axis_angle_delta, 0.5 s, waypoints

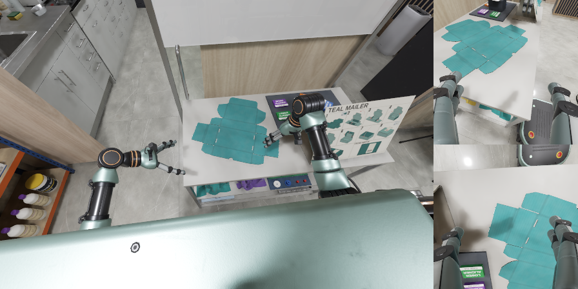R 444 -346 139, 0 0 -100, 0 100 0, 126, tips 0 -75 146, 12 74 147, -12 74 147. L 419 125 149, 21 -80 -56, -96 -27 3, 126, tips 0 75 145, 12 -74 147, -12 -74 147. Base. Head -7 60. Camera 119 -8 754, 49 -6 -87, -12 -99 0

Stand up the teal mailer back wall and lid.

right position: 1.4 -0.2 -0.7; rotation: 0.46 0.19 -0.87 16.3; gripper: 9.6; thumb: 0.0 1.7 -0.1; index: 0.0 -2.1 -0.1; middle: 0.0 -2.1 -0.1
left position: 5.4 -4.8 -3.4; rotation: -0.02 0.02 1.00 10.7; gripper: 9.6; thumb: 0.0 -1.7 0.0; index: 0.0 2.1 0.0; middle: 0.0 2.2 0.0
base: 0.0 0.0 0.0
